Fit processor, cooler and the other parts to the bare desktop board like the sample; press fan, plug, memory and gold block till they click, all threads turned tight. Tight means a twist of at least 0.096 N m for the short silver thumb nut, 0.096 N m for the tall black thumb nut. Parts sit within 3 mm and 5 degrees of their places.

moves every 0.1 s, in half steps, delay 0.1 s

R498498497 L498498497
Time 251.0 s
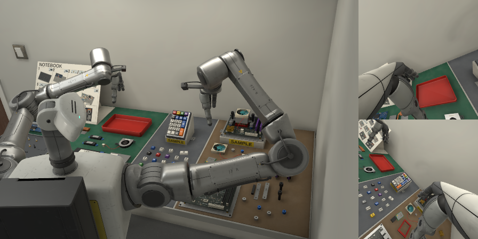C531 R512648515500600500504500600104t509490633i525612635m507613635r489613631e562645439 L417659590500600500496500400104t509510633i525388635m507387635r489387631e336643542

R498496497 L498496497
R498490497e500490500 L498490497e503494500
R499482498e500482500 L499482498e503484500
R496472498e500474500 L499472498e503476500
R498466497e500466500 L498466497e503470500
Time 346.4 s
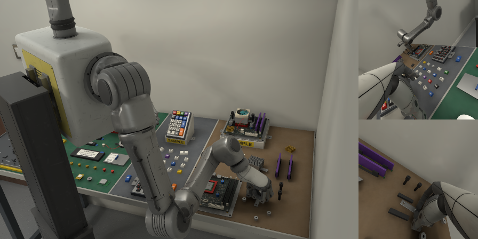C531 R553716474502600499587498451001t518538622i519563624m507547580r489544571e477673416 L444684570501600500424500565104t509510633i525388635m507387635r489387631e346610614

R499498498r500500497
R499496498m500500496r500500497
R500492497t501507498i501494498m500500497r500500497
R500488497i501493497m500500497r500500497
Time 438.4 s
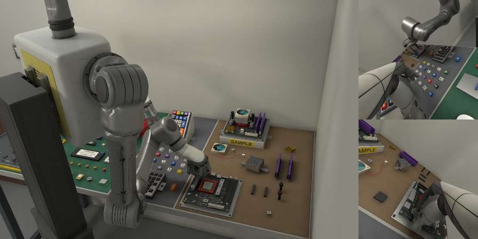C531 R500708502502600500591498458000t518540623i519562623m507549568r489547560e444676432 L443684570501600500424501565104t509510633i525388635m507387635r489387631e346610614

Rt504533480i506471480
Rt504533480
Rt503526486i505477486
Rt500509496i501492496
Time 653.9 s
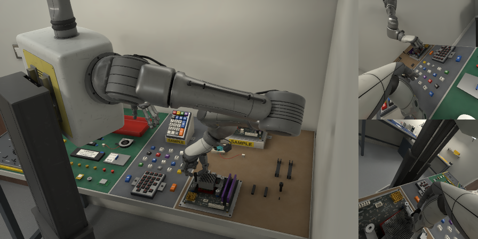C531 R498701494498600501402499480006t517535622i518567624m507547579r489544571e553604432 L444684570500600500424500565104t509510633i525388635m507387635r489387631e346610614

R497496500497376500500
R498498501497374500500
R497498500498374497500e476500624
R496498498498374497500
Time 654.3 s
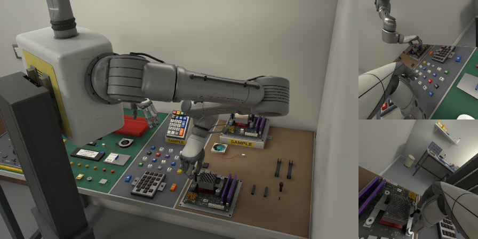C531 R497701494498600499452498412006t517534622i518567624m507547579r489544571e552605457 L444684570500600500424500565104t509510633i525388635m507387635r489387631e346610614

R498498497499376498500m499500501e468488610
R499498498499376498500i500497500e466482604
R500496497500376497500i500494500
R500498497500390497500
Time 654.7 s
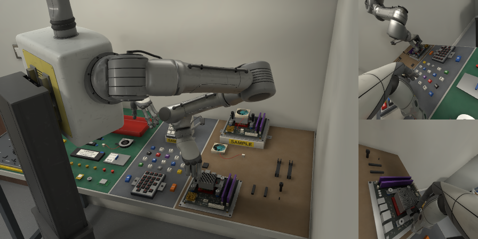C531 R497701494500600498536498407006t517534622i519566624m506546580r489544571e546603478 L443684570500600500424500565104t509510633i525388635m507387635r489387631e346610614

R499498498499434498500i501494500m500501500
R499498498500474500500t500501500i500498499
Rt500506498i501493496m500501499r500500499
R499500498502500499500t501512496i502488493m500500497r500500497
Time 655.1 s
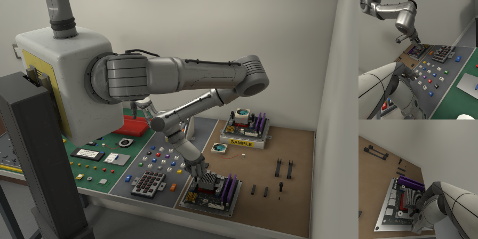C531 R498700493501600498570498429004t517535622i519562625m506547580r489544571e542602487 L444684570501600500424500565104t509510633i525388635m507387635r489387631e346610614

Rt501512496i503487493m500500496
Rt501511497r500500497
R500498500500514500500t501512496i502487493m500500497r500500497
R500498500500558500500t501512496i502486493m500500497r500500497
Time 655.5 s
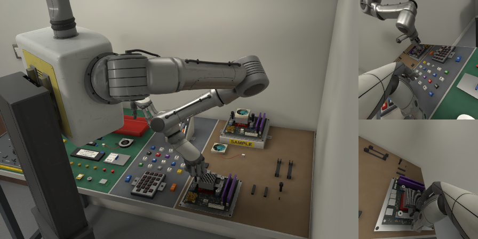C531 R497701494502600498570498428000t518538622i520561624m507547576r489544567e542602487 L444684570501600500424501565104t509510633i525388635m507387635r489387631e346610614

R500498500500600500500t501512495i502485492m500500497r500500497
R500498500500622500500t501512495m500500497r500501497
R501498502500626500500t501512495m500500497r500501497
R500498500500626500500t501512496m500500497r500501497
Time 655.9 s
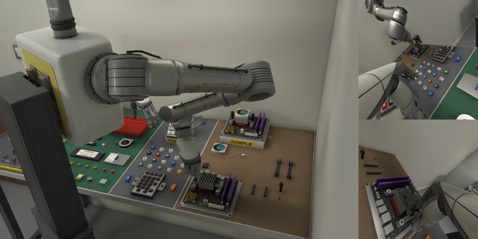C531 R497701494501600498509498400000t518538621i519561624m507547572r489544563e546603478 L444684570501600500424501565104t509510633i525388635m507387635r489387631e346610614

R500498500501624502500t501512496m500501497r500501498
R502498499501626502500t501512496
R503498498501626502500t501512496r499501499e520496381
R503498498500626500500t501513496i503486493m500501499
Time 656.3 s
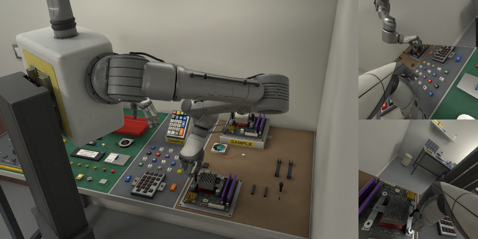C531 R497701495499600498430498429001t518537621i519561624m507548568r489546561e552604458 L444684570501600500424501565104t509510633i525388635m507387635r489387631e346610614

R503498498500626500500t501513496
R505500496501626502500t501513495
R505500494503624500500t501513495
R504500492503620500500t501513495i500486492
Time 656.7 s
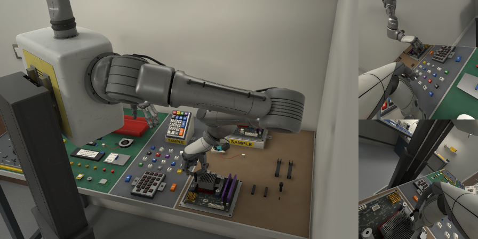C531 R498701495499600499400499508001t518538621i522561624m507549567r488546560e553603433 L444684570501600500424501565104t509510633i525388635m507387635r489387631e346610614

R502500493503616500500t501512496
R500498493503610500500
R498498494503606500500
R500500493504608499500e386602378
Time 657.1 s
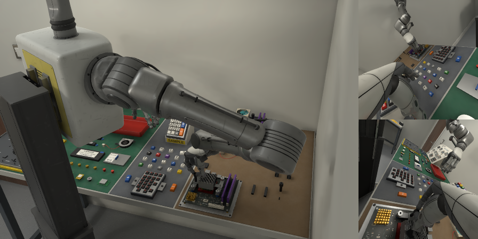C531 R498700495499600500436500576001t518538622i519561624m507549567r488546560e544611406 L444684570501600500424501565104t509510633i525388635m507387635r489387631e346610614

R498500494503614498500e368614396
R495500494503620498500
R496500495503624498500
R498500494502626496500e300650490
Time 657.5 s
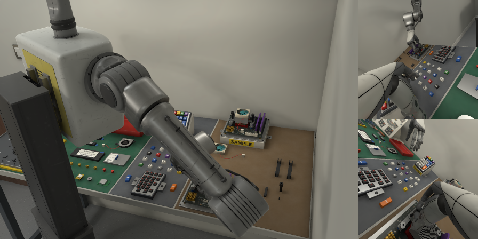C531 R498700495499600501509499600001t518538622i519561624m507549567r488546560e519633385 L444684569500600500424500565104t509510633i525388635m507387635r489387631e346610614

R496500495499628496500
R496500495499628496500e303628572
R495500496499626496500
R495500496498626497500e332586630
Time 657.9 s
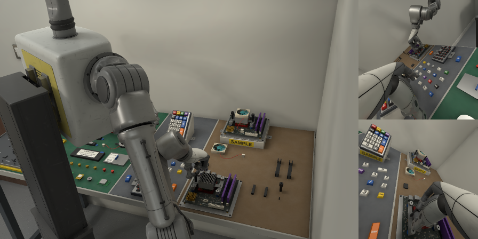C531 R498701494501600501588498547001t518538622i519561624m507549567r488546560e471666394 L444684570501600500424500565104t509510633i525388635m507387635r489387631e346610614

R496500498499626498500
R496500498499624498500e378544658
R496500498497620500500t501512495
R494498499497594500500t500506498i501493496
